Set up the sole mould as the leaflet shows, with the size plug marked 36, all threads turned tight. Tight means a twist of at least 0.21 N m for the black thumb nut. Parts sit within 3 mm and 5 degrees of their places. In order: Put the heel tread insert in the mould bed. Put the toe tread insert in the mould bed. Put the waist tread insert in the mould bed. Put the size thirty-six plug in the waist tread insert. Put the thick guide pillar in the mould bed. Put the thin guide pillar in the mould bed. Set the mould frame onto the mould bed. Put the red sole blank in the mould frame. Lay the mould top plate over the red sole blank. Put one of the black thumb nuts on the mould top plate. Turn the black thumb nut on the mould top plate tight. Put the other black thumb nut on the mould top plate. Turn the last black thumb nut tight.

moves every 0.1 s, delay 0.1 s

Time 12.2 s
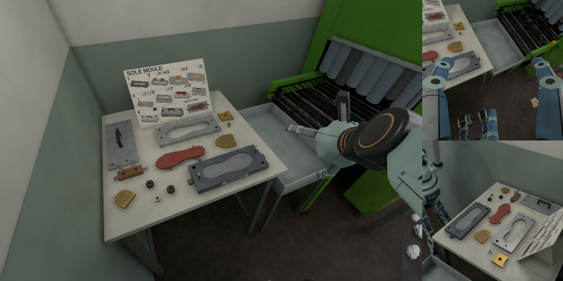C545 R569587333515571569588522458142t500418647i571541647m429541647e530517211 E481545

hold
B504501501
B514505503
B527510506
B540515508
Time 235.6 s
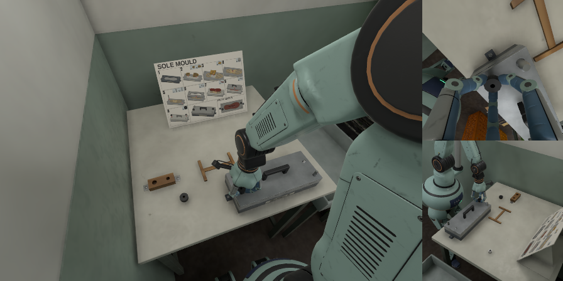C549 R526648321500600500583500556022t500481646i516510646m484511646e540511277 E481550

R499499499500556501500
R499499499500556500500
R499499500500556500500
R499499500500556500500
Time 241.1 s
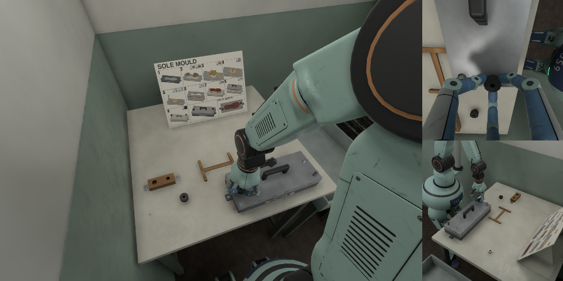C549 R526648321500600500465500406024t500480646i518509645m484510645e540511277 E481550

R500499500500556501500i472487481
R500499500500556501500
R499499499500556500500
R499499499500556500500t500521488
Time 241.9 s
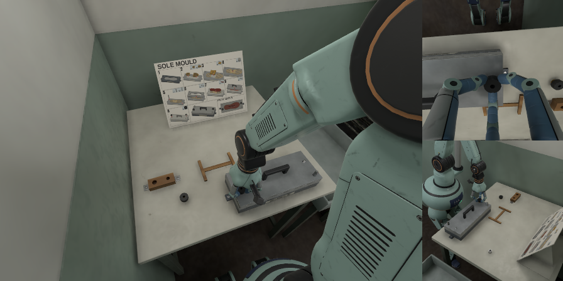C549 R526649321500600500411500545023t500481645i518509645m483510644e540511277 E481550

R499499499500555500500
R500499499500555501500
R500499500500556501500
R500499500500556501500
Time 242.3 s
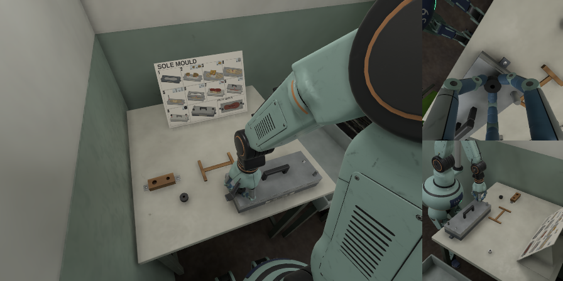C549 R526649321500600500473500596023t500481645i517510645m483510645e540511277 E481550

R500499500500556501500
R500499500500556500500
R500499499500556500500
R500499499500556501500
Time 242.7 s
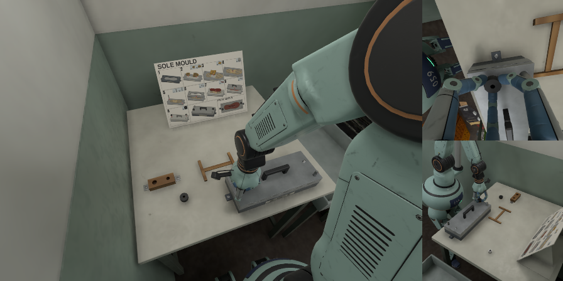C549 R526649321501600500553500585023t500481645i517510645m483510645e540512277 E481550

R500499499500556501500t500520489i472488481m527483481
R500499499500555501500
R500499499500555501500
R500499499500557501500
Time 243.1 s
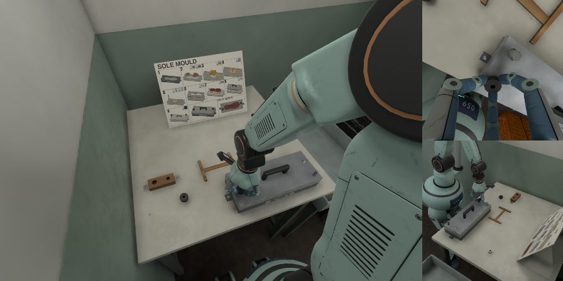C550 R526649321500600500598500518023t500481645i517510645m483510645e540512277 E481550

R500499499500556500500
R500499499500556500500
R500499499500556501500i471489481
R500499499500552501500
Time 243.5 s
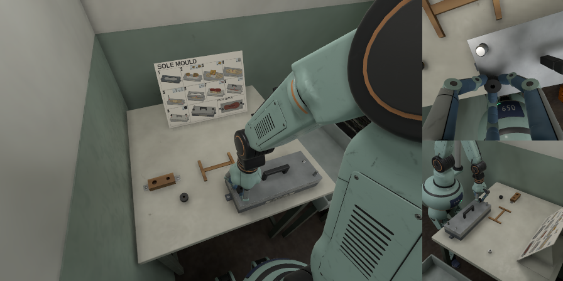C550 R526649321500600500579500438023t500481645i517510645m483510645e540512277 E481550

R499499499500533500500
hold
R499499499500502500500
hold
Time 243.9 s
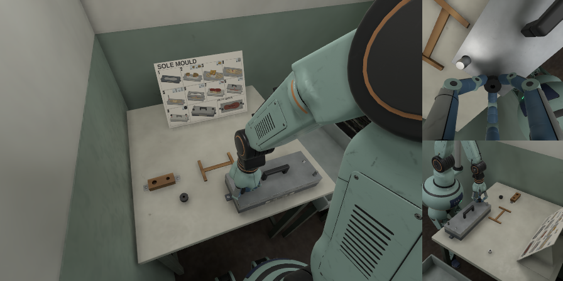C549 R526649321500600500549500413023t500481645i517510645m483510645e540512277 E481550

Rt500515493i478490487m521487487
R499499499500499500500t500505498i492497497m508495497
R499499499500498500500t500499500i501501500m499500500
Rt500497500i502502500m497502500
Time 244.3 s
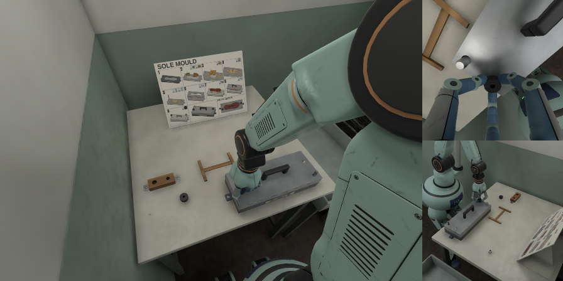C549 R526649321500600500549500413025t500479645i519510646m482510645e540512277 E481550

R500500499500495500500t500496500i503502500m496502500
R500500499500475500500t500493500i505503500m494504500
R500500500500455500500t500493501i506504501m494503501
R500500500500446500500i504503501
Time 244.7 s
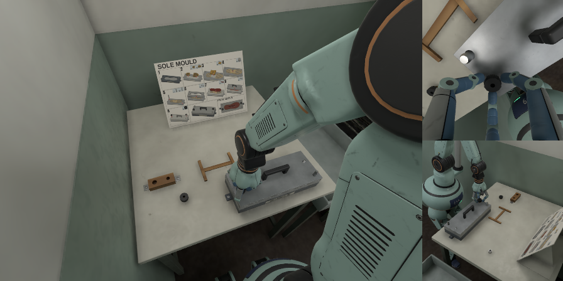C549 R526649321500600500569500428036t500473645i523513646m478513645e540511277 E481550

R500500500500444499500t500498501m498501501
R500500500501444499500m499501501
R500500500500443500500
R500500500500445500500
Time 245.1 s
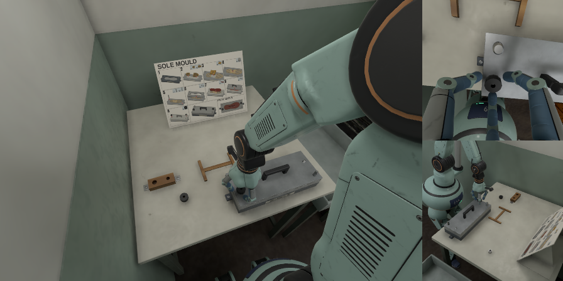C549 R526649321500600500599500514043t500470646i525515646m474515646e540511277 E481550

R500500500500445500500
R500500500500444500500
R500499500500444500500
R500500500500444499500
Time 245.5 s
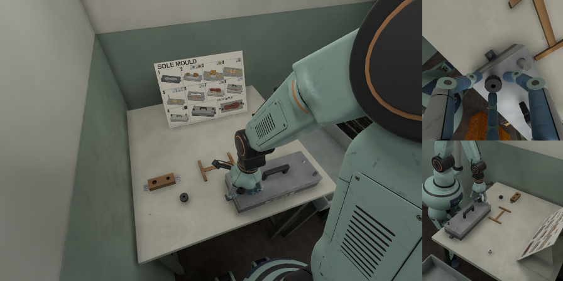C549 R526649321500600500556500583043t500470647i525515646m474515647e540511277 E481550

R500500500500445499500
R500500500500443500500
R500500500500443500500
R500500500500445499500
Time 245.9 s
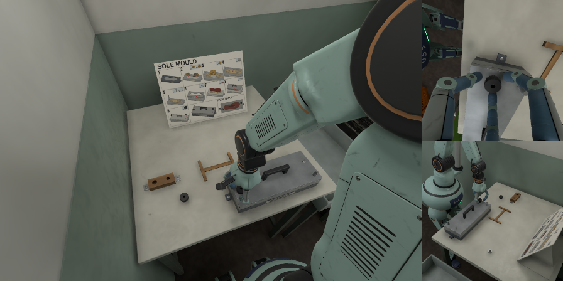C549 R526649320500600500476500597043t500470647i525515646m474515647e540511277 E481550

R500500500500444499500
R500500500500444500500
R500500500500444500500
R500500500500445499500
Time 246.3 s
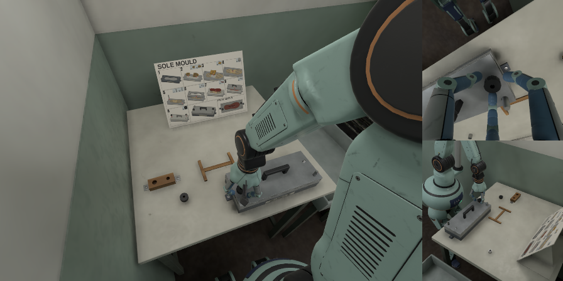C549 R526649320500600500417500555043t500470647i525515646m474515647e540511277 E481550

R500500500500444499500
R500500500500444500500
R500500500500444500500
R500500500500445499500
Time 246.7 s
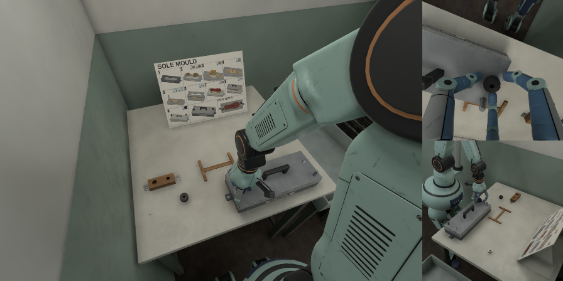C549 R526649320500600500406500465043t500470647i525515646m474515647e540511277 E481550

R500500500500444499500
R500500500500445500500
R500500500500444500500
R500500500501444500500
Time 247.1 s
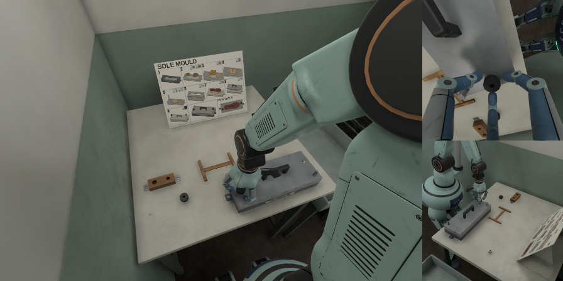C549 R526649320500600500464500407043t500470647i525515646m474515647e540511277 E481550

R500500500501448500500
R500500500500468500500
R500500500500488500500
hold
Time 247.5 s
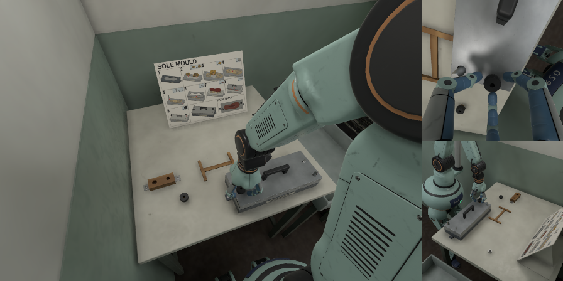C549 R526649321500600500513500401043t500470647i525515646m474515647e540511277 E481550

hold
R500499500500501500500t500506500i495497500m505497500
R500499500500502500500t500512500i490494500m510494500
R500499500500503500500t500512500i490494500m510494500
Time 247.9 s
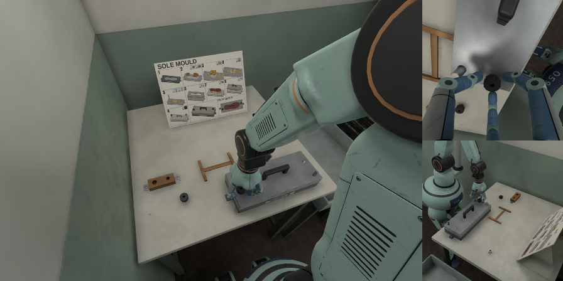C549 R526648320500600500512500401033t500476647i521513647m478513647e540511277 E481550

R500500500500508500500t500503499i496497499m504497499
R500500500500526500500t500510495i488493493m512493493
R500500500500545500500t500519489i476486484m523486484
R500500500499554500500t500525486i471483479m529483479
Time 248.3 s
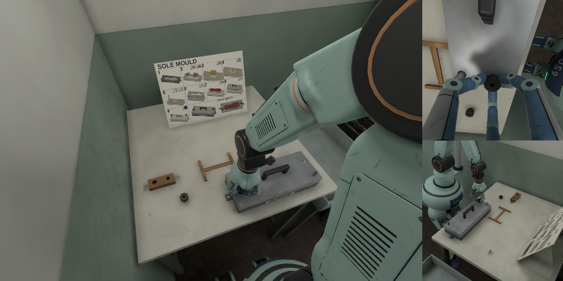C549 R526649321500600500475500403024t500479646i517510646m483509646e540511277 E481550

R500499500499556501500m528484480
R501499499500556501500m527485481
R501499499500556500500t500523487
R500499499500556500500
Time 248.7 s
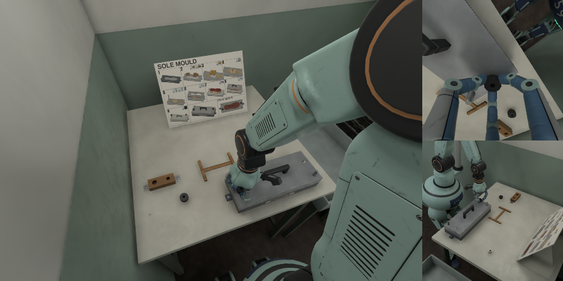C549 R526649321500600500411500454022t500480645i517510645m483509645e540511277 E481550

R500499499500556500500
R500499498500556501500
R500499498500556501500
R500499498499556501500
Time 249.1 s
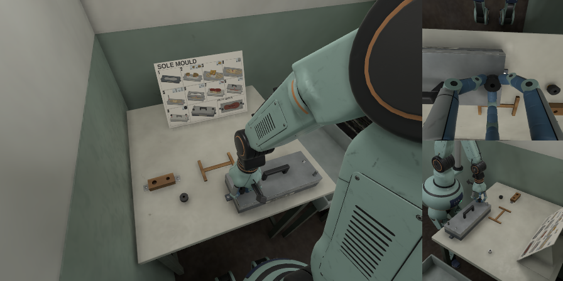C550 R526649321500600500406500535022t500480645i517510645m483509645e540511277 E481550

R500499498499556501500
R499499498500555500500
R499499499500555500500
R499499499500555501500
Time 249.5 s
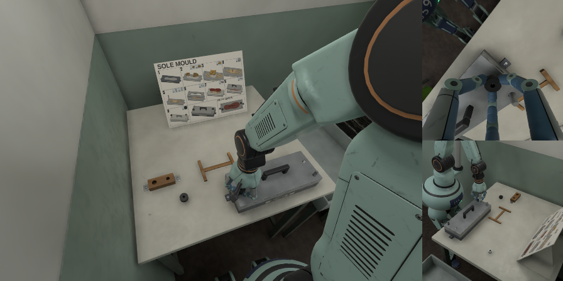C550 R526649321500600500463500593022t500481645i517510645m483509645e540512277 E481550

R499499499500556501500
R499499499500555500500
R499499499500556500500
R499499499500556501500
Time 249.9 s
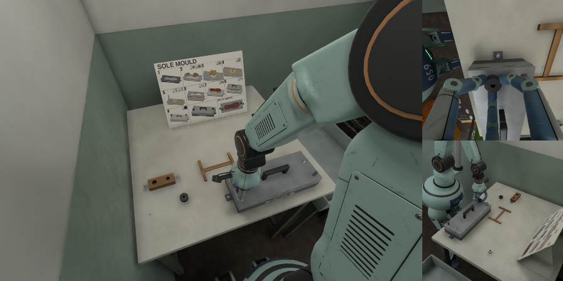C549 R526649321501600500545500589022t500481645i517511645m483509645e540512277 E481550

R499499500500555501500
R499499500500556501500
R499499500500556500500
R499499500500556500500t500522488i472482479m528486481
